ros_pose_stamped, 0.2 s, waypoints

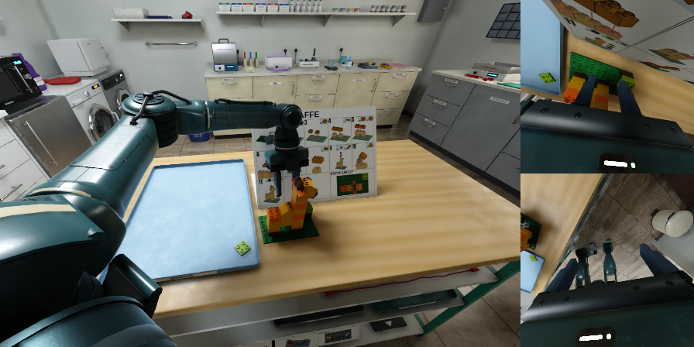R 422 -201 316, 0 0 -100, 0 -100 0, 110. L 525 224 93, -14 -16 -98, 76 -65 0, 40. Base. Camera 103 47 483, 68 43 -59, 54 -84 0
right_pose: {position: {x: 0.4218, y: -0.2009, z: 0.3157}, orientation: {x: -1.000, y: 0.000, z: 0.000, w: 0.000}}
right_gripper: {position: 0.1100}
left_pose: {position: {x: 0.5251, y: 0.2242, z: 0.0928}, orientation: {x: 0.903, y: 0.416, z: -0.099, w: 0.044}}
left_gripper: {position: 0.0405}
base: {forward: 0.0000, left: 0.0000, turn_left: 0.000}

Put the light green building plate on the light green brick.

right_pose: {position: {x: 0.4217, y: -0.2009, z: 0.3155}, orientation: {x: -1.000, y: 0.000, z: 0.000, w: 0.000}}
left_pose: {position: {x: 0.4823, y: 0.2565, z: 0.0932}, orientation: {x: 0.876, y: 0.470, z: -0.097, w: 0.050}}
base: {forward: -0.0001, left: 0.0000, turn_left: 0.000}
